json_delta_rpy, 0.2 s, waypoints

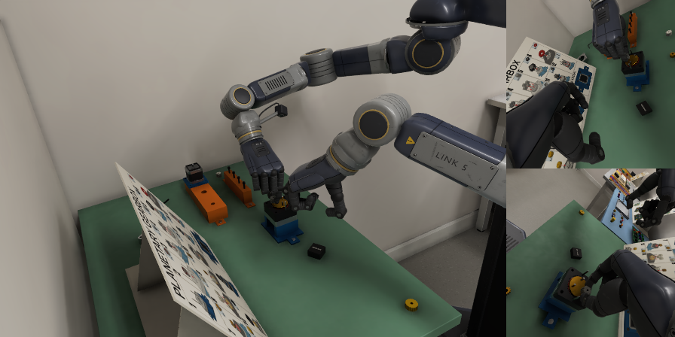R 490 -262 97, 0 5 -100, 0 100 5, 3, tips 15 34 124, 16 59 126, 7 44 68, -10 41 60, -21 41 54. L 509 -59 171, 0 0 -100, -57 82 0, 27, tips 16 -18 107, 16 -76 108, 6 -44 74, -10 -40 66, -22 -39 60. Base. Camera 846 462 607, -35 -81 -47, -90 44 -9

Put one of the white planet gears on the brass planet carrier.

{"right": {"position": {"x": 0.1, "y": 0.1, "z": -0.7}, "grip": 0.00, "thumb": {"thumb_x": 0.0, "thumb_y": 5.1, "thumb_z": -1.1}, "index": {"index_x": 1.0, "index_y": -6.9, "index_z": -2.0}, "middle": {"middle_x": -0.1, "middle_y": -0.1, "middle_z": 0.1}, "ring": {"ring_x": 0.0, "ring_y": 0.8, "ring_z": -0.8}, "little": {"little_x": 0.5, "little_y": -0.1, "little_z": -0.3}}, "left": {"position": {"x": 0.0, "y": -0.1, "z": 0.1}, "thumb": {"thumb_x": 0.0, "thumb_y": 0.1, "thumb_z": 0.0}, "middle": {"middle_x": 0.0, "middle_y": 0.0, "middle_z": 0.1}, "ring": {"ring_x": -0.1, "ring_y": 0.0, "ring_z": -0.2}, "little": {"little_x": 0.2, "little_y": 0.0, "little_z": 0.1}}}
